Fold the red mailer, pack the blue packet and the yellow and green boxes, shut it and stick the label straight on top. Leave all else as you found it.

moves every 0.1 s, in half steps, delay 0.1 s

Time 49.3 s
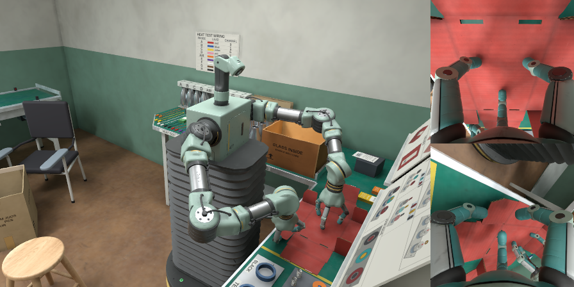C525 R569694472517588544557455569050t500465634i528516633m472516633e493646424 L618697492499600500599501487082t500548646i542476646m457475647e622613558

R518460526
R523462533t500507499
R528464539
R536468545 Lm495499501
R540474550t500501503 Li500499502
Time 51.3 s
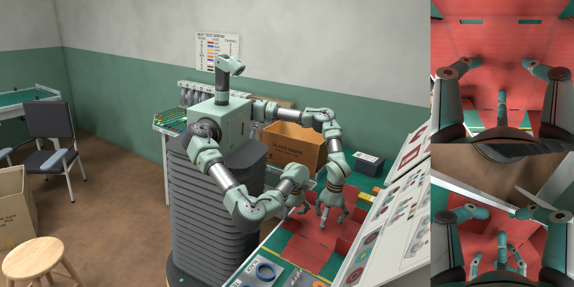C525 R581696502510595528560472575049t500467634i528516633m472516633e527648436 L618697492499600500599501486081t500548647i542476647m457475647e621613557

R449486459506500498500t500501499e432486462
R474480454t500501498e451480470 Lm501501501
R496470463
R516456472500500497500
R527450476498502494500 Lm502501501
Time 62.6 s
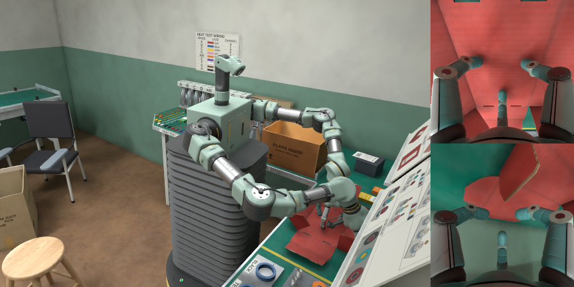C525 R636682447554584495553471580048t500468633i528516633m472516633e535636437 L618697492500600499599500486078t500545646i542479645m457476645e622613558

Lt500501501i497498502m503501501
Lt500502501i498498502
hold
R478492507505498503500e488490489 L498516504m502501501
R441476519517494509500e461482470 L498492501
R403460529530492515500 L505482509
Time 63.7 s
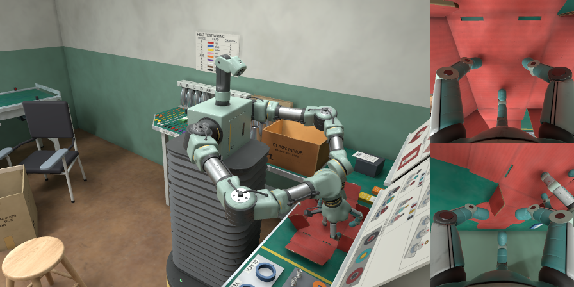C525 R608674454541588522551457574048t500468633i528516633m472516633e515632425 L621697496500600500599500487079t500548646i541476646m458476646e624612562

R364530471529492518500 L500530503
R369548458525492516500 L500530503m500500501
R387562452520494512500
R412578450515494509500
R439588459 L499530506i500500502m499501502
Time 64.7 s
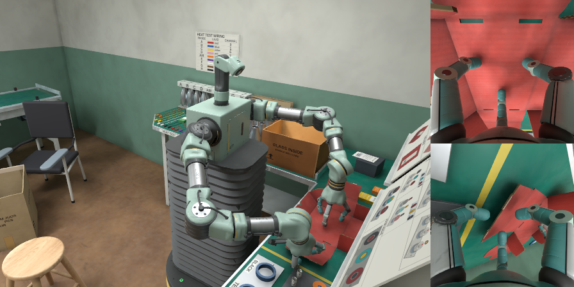C525 R580695444531586540552450569047t500469632i528516633m472516633e491641422 L621697496500600500599500488080t500548646i542476646m459475646e624612562

R540490553
R541470554
R544452555500500500500 Li499500503
R544438555498500501500
R543432558494500505500 Lm497502502
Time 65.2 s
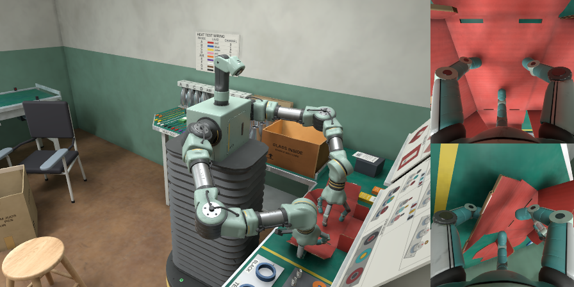C525 R587692454530587540552450569049t500467633i528516633m472516633e499642423 L621697496499600500599501488080t500548647i542476646m459476647e624612562

R543430558491500507500 Li499500502
R545436559487500510500t500502500
R547446562486500511500 Lt500501500
R548458564486500511500t500503500
R548468564484500512500
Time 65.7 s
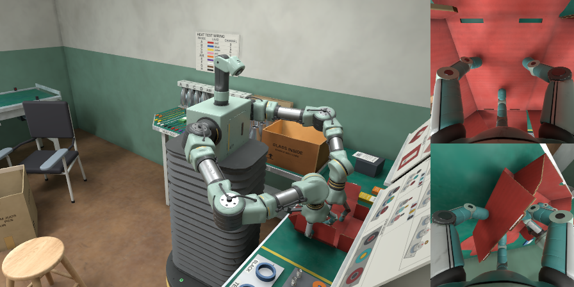C525 R596679466525591533555459573049t500467633i528516633m472516633e516634426 L621697496499600500599501487079t500548647i542476647m459476647e624612562

R547480562486500511500 Lm496502501
R546488561487500510500t500502500
R535476547489500509500t500502499 Li499499501
R519448523492500506500
R514424499490502497500t500501500
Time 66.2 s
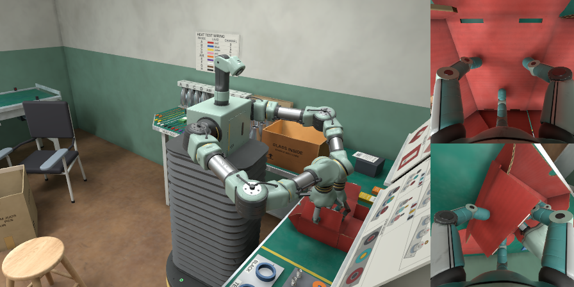C525 R603676476519595525557469576048t500469633i528516633m472516633e528629431 L621697496499600500599501487079t500548647i542476647m459476647e624612561

R521414478487504487500 Lm496501501
R541440465483504478500
R567484452480504475500t500500501 Lm495501501
R586528444480504472500t500499500
R597552438480506472500
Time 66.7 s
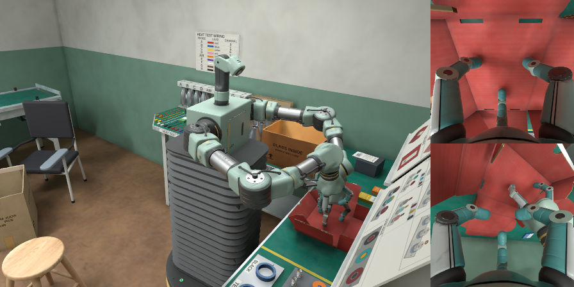C525 R611665470529594515556470577047t500469633i528516633m472516633e531621431 L621697496499600500599501487080t500548647i542476646m459476647e624612562

R600562436480506472500
R600564436478506472500e527544524
R600566436478506472500e531546529 Lt500501501
R600568436478506472500
R584556445483504475500
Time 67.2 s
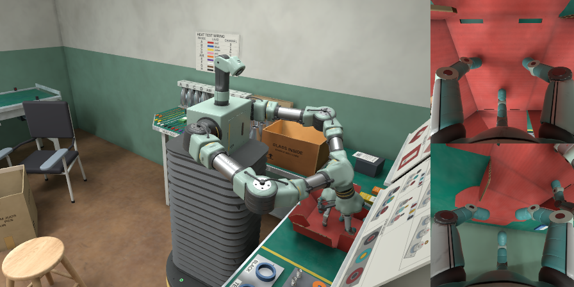C525 R631676457546589501553471579048t500468633i528516633m472516633e536628435 L621697496499600500599501487080t500548647i542476646m459476646e624612562

R554538465
Lm494502501
R508506494496502495500 Lt500502500
hold
hold
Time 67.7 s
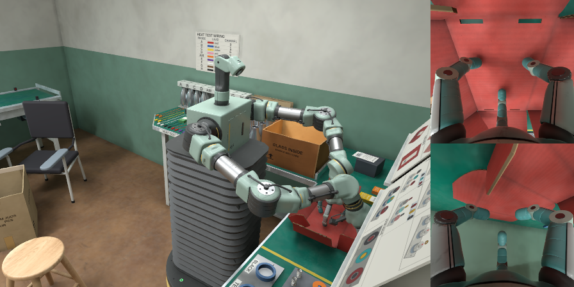C525 R640682451554584495552471580048t500468633i528516633m472516633e539634439 L621697496499600500599501487080t500548647i542476646m459476646e624612561

hold
hold
R498524504509496511500
R495546507519494523500
R492568509526492533500
R490568510527494534500
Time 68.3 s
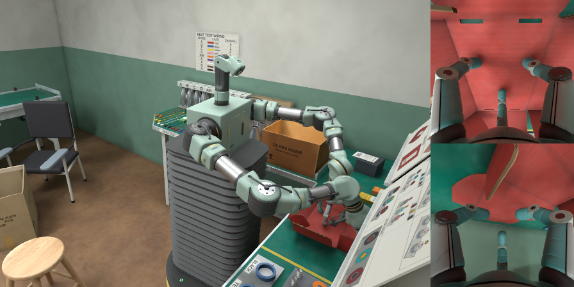C525 R639685452551586498552471580048t500468633i528516633m472516633e540635440 L621697496499600500599501487080t500548647i542476646m459476646e624612561

R486536514521494527500
R480496516514496517500
R475462520510498510500
R471448521509498508500 Lm493501501
R466448527510498510500
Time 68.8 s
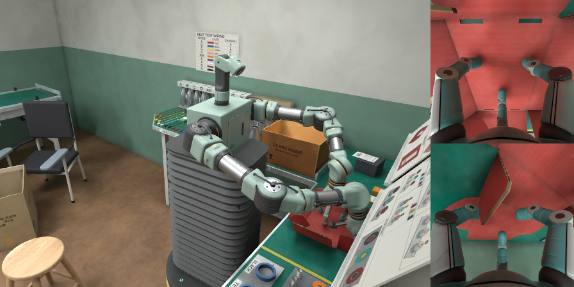C525 R636691455535593512555469578048t500468633i528516633m472516633e545634444 L621697496499600500599501487080t500548647i542476646m459476646e624612561

R462452533512496511500
R455464536509492511500
R448472541507486509500
R442484546503474507500 Li500500502
R439496549499466506500t500499500
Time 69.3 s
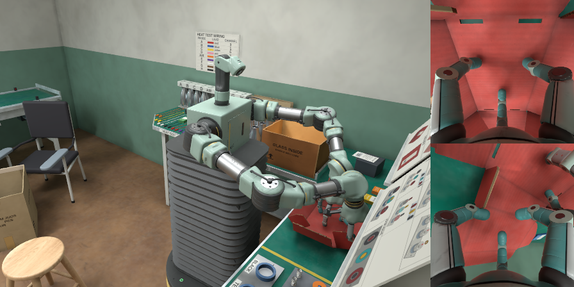C525 R628682460530594519553468579048t500469632i528516633m472516633e541629440 L621697496499600500599501487080t500548646i542476646m459476646e624612562

R439506549498460504500
R439514546497458502500t500497502
R440522543498458501500
R441528542498458501500t500496503
R443534538498460501500 Lt500502501m493501502
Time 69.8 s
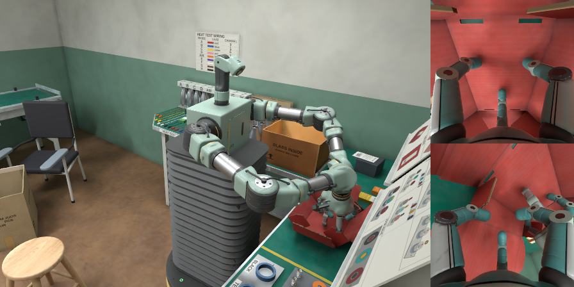C525 R617680469522595523531471590047t500470631i528516633m472516633e537628436 L621697496499600500599501487080t500548647i541476646m459476646e623612561

R451538534500464500500t500495503
R465534523501474502500
R482528512503484500500t500494504
Lt500501500
Rt500493504
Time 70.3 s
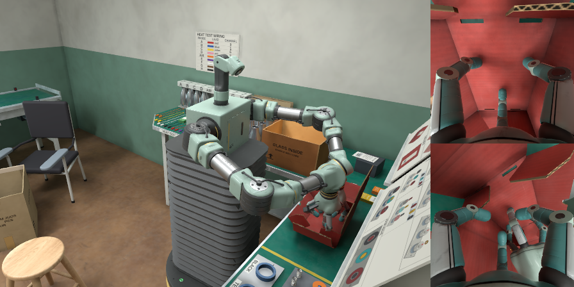C525 R607684475517596524512474596047t500470631i528516633m472516633e533629434 L621697496499600500599501487079t500549647i541477647m459477647e623613561

Lm492500501
Lm492499501
L501524504500498497500t500496500i496501500m500502500
L501488504t500489493i489506490m510506490
L501442504t500488491
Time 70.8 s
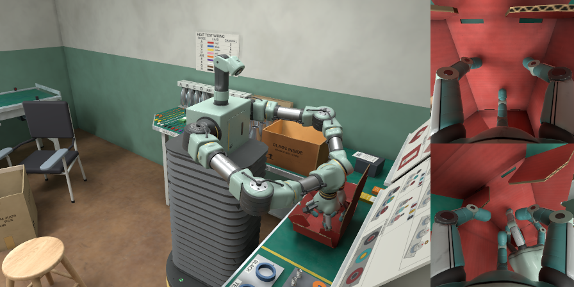C525 R607684475517596524511474596047t500470631i528516633m472516633e533629434 L621697496499600500599501487079t500548647i541476646m458477646e623613561

L498396507499504498500t500489490i490506488m511505489
L492362512494512499500t500489491i492505493m510505493
L479376532488536502500i497502496m504502495
Rt500497502 L472404551484558502500t500494497i497502499m503502498
L467436565480576503500t500498500m502501499
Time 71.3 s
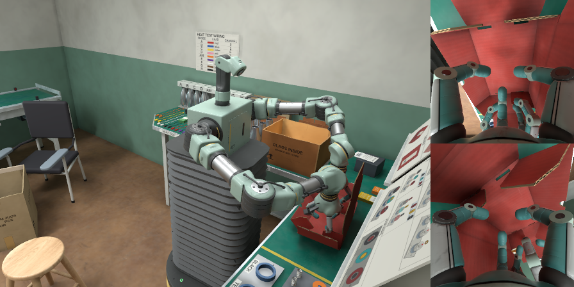C525 R608685475516595525510473596049t500466633i528516633m472516633e533629433 L620679499500600497597500477043t500529633i526485633m474485633e625601567

Rt500499502 L465456571475584504500t500500504i492505496m509505496
L465468574474586506500t500508505i498501500m502501500
Rt500500502 L463472576473588504500t500501499
L462476574474588503500t500497497
L464484570475584504500
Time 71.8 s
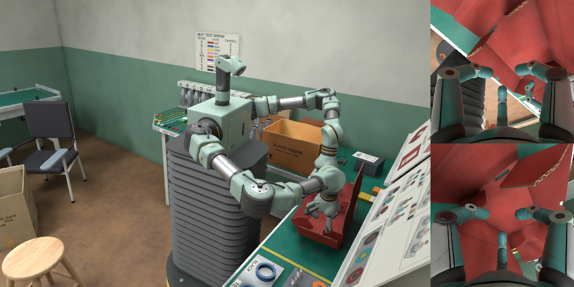C525 R608685475516595525510473596048t500468634i528516633m472516633e533630433 L613671512491598482570493429039t500531635i523487632m477487632e630596588

Rt500499502 L471514554481564502500
L482542535487542503500t500499499
L488546517
Rt500498501
L497512502
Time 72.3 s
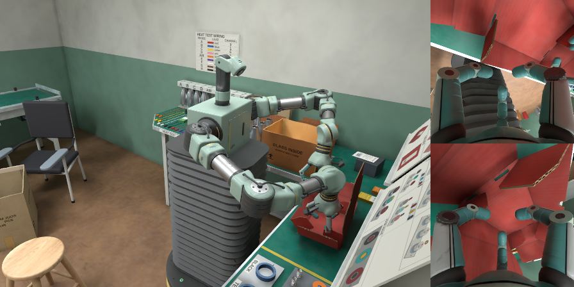C525 R608685475516595526510472596047t500470634i528516633m472516633e533630433 L609675520482596476541485410037t500527633i523487633m477487632e632601601

Rt500497501
Rt500496501 L498500501
hold
hold
hold
L498498501
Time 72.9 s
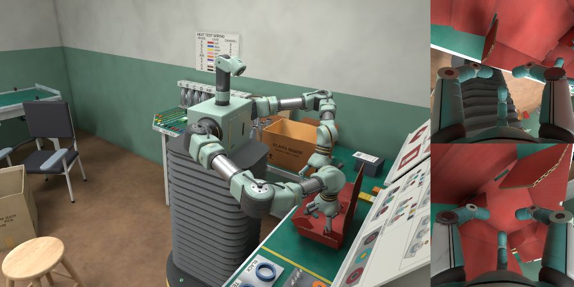C525 R608685475516595526510472596048t500469634i528516633m472516633e533630433 L608676521482596476541485410037t500527632i523487633m477487632e632602602

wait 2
Rt500496501 L498508497500498500500
L497518493500494500500e500508484
L496528488500492500500
L499530486500490500500
L508528484
Rt500498502 L518524481500492500500
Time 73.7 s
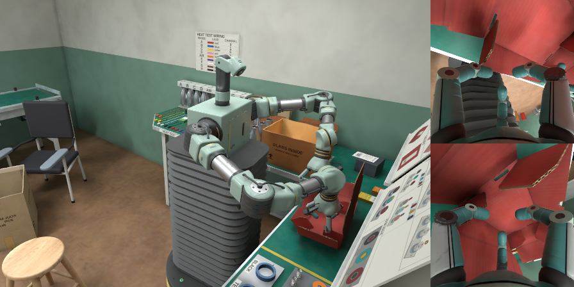C525 R607685475516595526510472596048t500468634i528516633m472516633e533630433 L608680519483596476544485412037t500527632i523487633m477487632e632604600

L531518478500480500500
L540514473500460500500
Rt500498501 L550512470500438500500i504500502
L556510468500424500500
L560512470500416500500i507498504
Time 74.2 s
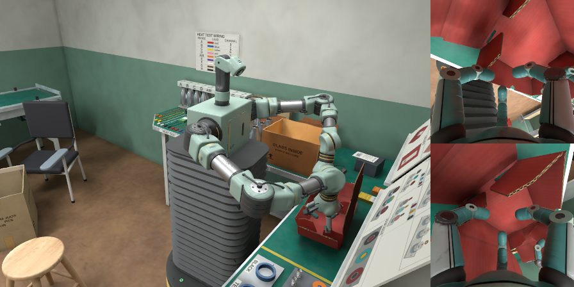C525 R607685475516595526510472596048t500468634i528516633m472516633e533630433 L617683513491596473567486427034t500527632i519488629m477487632e632607596

L561512474499412498500i508497505
Rt500498501 L558514479497412500500i509497505
L552516484497414500500i508497505
L545516489497422505500i507497505
L539516494494436512500i506497505e502526499
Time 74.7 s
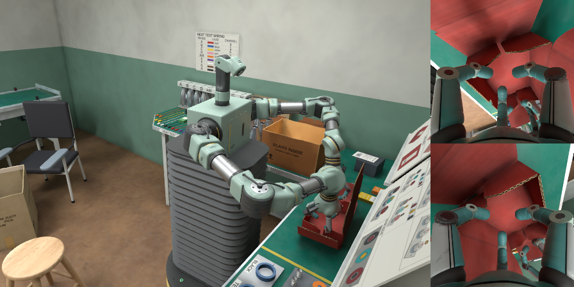C525 R607685475516595526510472596048t500468634i528516633m472516633e533630433 L628684509507596472596486475037t500527632i523487632m477487632e632609593

L529516498489458524500i506498505e503536520
L522518498482480538500
L516522498482498551500
L513524497484506557500i504501504
L507522497489506544500i504503504
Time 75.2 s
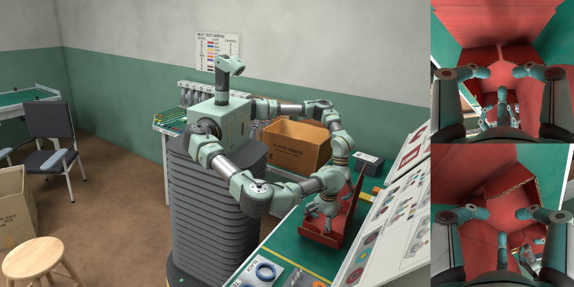C525 R607685475516595526510472596048t500468634i528516633m472516633e533630434 L631684509491594467599507492039t500527632i524483632m477487632e632613596

Rt500499502
L499516498495502509500t500501501
Rt500499501 Li504505504
L499516498t500503502i504506503
Li504507503
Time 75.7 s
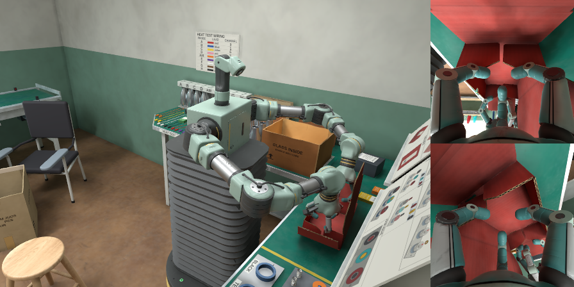C525 R607686475516595526510472596048t500469634i528516633m472516633e533630434 L632685508476590465597522490038t500525631i524483633m477487632e632618597

R500496500t500496504i504502505m496503505 Lt500503503
R498466501t500491511i506503509m493504509 Lt500504503i505507503
R496434501t500485512 Li505507502
R488408492499494498500t500488507 L500516500t500505503
R477402477498488497500t500497500
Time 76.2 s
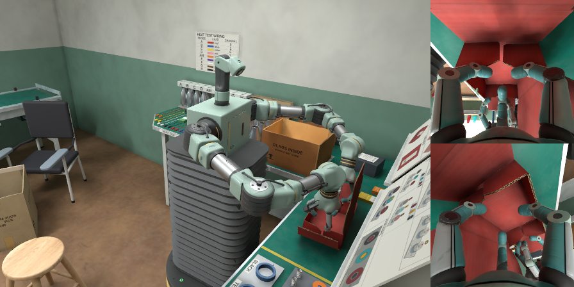C525 R607678475517595526510472596066t500456646i534519642m465520641e532626433 L632685508476590464597522490036t500525632i523487633m477487632e632618597

R460424450493474495500t500504496 Lt500506503
R446454423489460493500
R434480402487450493500 Lt500506504
R431490391485446491500 Lt500506504i506503502
R429496388485446491500 Lt500507504
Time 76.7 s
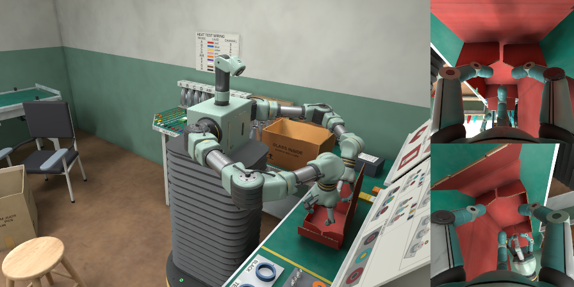C525 R598669463515596524488478597063t500460642i534519642m465520642e524618428 L632684508476590464597521490036t500526632i523488633m477487632e633618597

R430498387487448490500
R430506390491456492500 Li505502502
R431518394495468491500
R439540408503480490500 Lt500508504
R449564426508490491500 Li505501501
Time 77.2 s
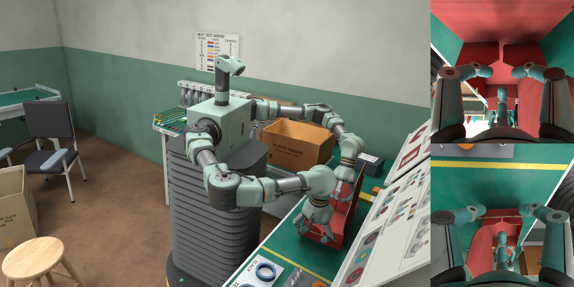C525 R585670441515596522458486590063t500460642i534519642m465520642e508615421 L632684508477590464597521490036t500526632i523488633m477487632e632618597

R468584454509496493500
R488592484509500493500
R516572523506500495500 Lt500509505
R538538557 Li505500502
R554500577
